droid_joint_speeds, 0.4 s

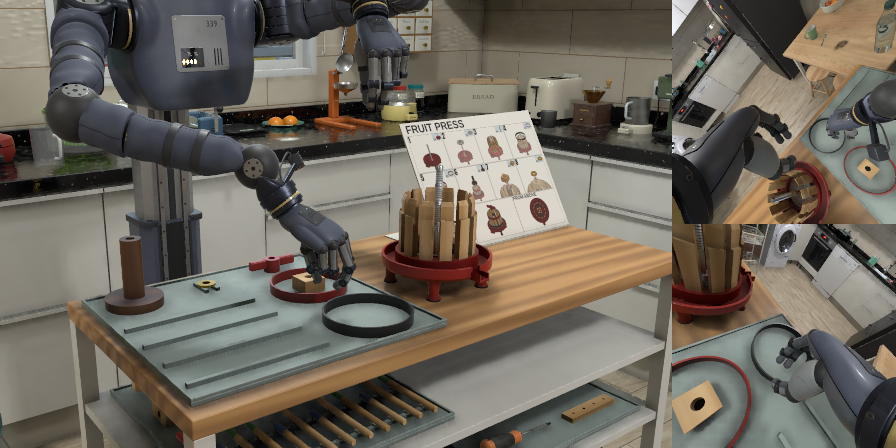R joints 62 26 -84 72 61 -39 27, 625 -48 70, -8 15 -99, 88 47 0, 24, tips 15 27 124, 24 66 125, 6 66 126, -10 40 67, -22 39 59. L joints 102 27 -93 89 77 -67 46, 614 50 359, -6 2 -100, -94 34 6, 26, tips 15 -26 124, 24 -67 125, 6 -67 125, -10 -40 66, -21 -39 59. Torso joints 881. Base. Camera 1585 -772 499, -76 59 -27, 61 79 0

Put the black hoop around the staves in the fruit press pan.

[-0.12, -0.09, -0.01, -0.21, 0.01, 0.15, -0.13, 0.75, 0.000, 0.000, 0.000, 0.000, 0.000, 0.000, 0.000, 0.000, 0.000, 0.000, 0.000, 0.000, 0.000, 0.000, 0.000, 0.00, 0.00, 0.00, 0.00, 0.00, 0.00, 0.00, 0.73, 0.000, 0.000, 0.000, 0.000, 0.000, 0.000, 0.000, 0.000, 0.000, 0.000, 0.000, 0.000, 0.000, 0.000, 0.000, 0.000, 0.000, 0.000, 0.000]
